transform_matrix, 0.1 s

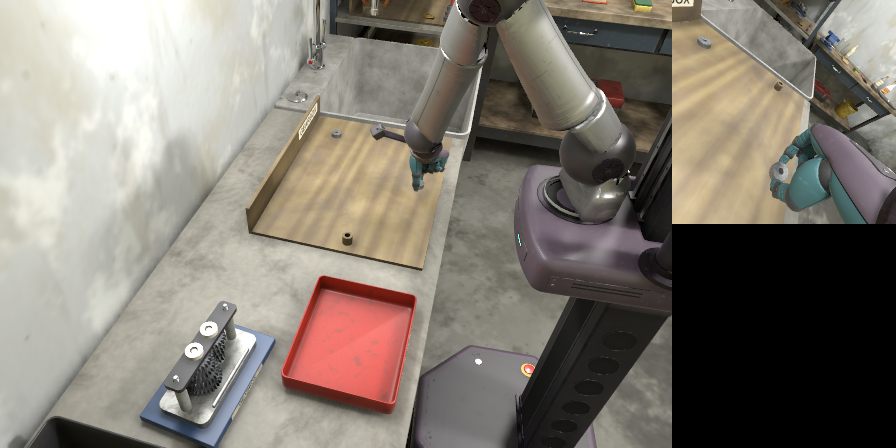R 347 -198 923, 0 0 -100, -18 -98 0, 12, tips 15 29 124, 15 66 125, 6 45 63, -10 42 57, -22 41 51. Base. Camera 357 810 1697, 13 -72 -68, -98 -20 1
matrix: 0.984 -0.176 0.000 0.347 -0.176 -0.984 -0.001 -0.198 0.000 0.001 -1.000 0.923; gripper: 0.012; thumb: 0.015 0.029 0.124; index: 0.015 0.066 0.125; middle: 0.006 0.045 0.063; ring: -0.010 0.042 0.057; little: -0.022 0.041 0.051
base: 0.000 0.000 0.000

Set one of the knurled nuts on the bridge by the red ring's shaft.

matrix: 0.989 -0.146 -0.001 0.356 -0.146 -0.989 -0.002 -0.182 -0.001 0.002 -1.000 0.947; gripper: 0.000; thumb: 0.016 0.038 0.122; index: 0.017 0.056 0.122; middle: 0.006 0.044 0.063; ring: -0.010 0.042 0.056; little: -0.021 0.041 0.051
